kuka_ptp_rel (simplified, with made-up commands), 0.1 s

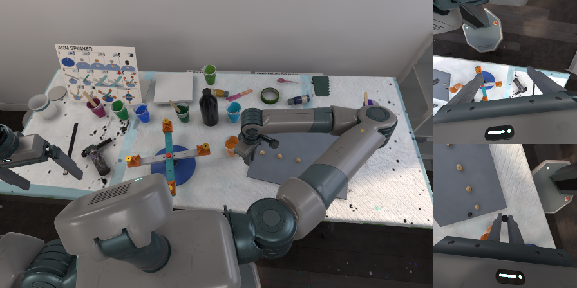R joints 81 63 -93 138 79 -86 37, 411 -290 154, 0 0 -100, -62 78 0, 17. L joints 140 60 -91 137 -42 100 -99, 302 275 485, 0 0 -100, 0 100 0, 128. Torso joints 726. Base. Camera -55 -139 1098, 51 -3 -86, -18 -98 -7

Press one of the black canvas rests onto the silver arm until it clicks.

R: PTP_REL {A1 -0.17, A2 -4.64, A3 0.36, A4 -0.12, A5 0.07, A6 -0.80, A7 4.45}
R: GRIP(0.2)
L: PTP_REL {A1 0.04, A2 0.01, A3 0.02, A4 0.04, A5 0.05, A6 -0.01, A7 0.04}
